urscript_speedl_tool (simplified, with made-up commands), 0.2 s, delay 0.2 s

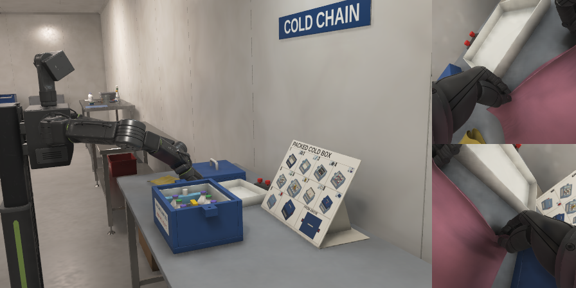R -102 544 1593, -14 97 -20, 97 17 17, 0, tips 13 37 102, 17 47 105, 3 47 105, -10 43 102, -23 45 92. L -119 545 1763, -17 99 -2, -98 -17 -14, 0, tips 13 -34 105, 18 -45 106, 3 -44 106, -11 -38 102, -23 -41 92. Base. Camera 563, -1 18 98, 100 4 0

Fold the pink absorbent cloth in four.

right: speedl(in_tool([0.002, 0.014, -0.002, -0.21, 0.01, 0.04]), a=5)
right: rq_move(198)
right: set_thumb([-0.004, -0.042, 0.002])
right: set_index([0.000, 0.029, 0.004])
right: set_middle([0.000, 0.022, 0.005])
right: set_ring([0.000, 0.027, 0.000])
right: set_little([0.000, 0.023, 0.000])
left: speedl(in_tool([-0.001, 0.009, -0.007, 0.21, 0.00, 0.00]), a=5)
left: rq_move(225)
left: set_thumb([0.000, 0.011, 0.000])
left: set_index([0.000, -0.006, 0.000])
left: set_middle([0.000, -0.010, 0.000])
left: set_ring([0.004, -0.020, -0.001])
left: set_little([0.002, -0.025, 0.000])
set_base([0.000, 0.000, 0.00])
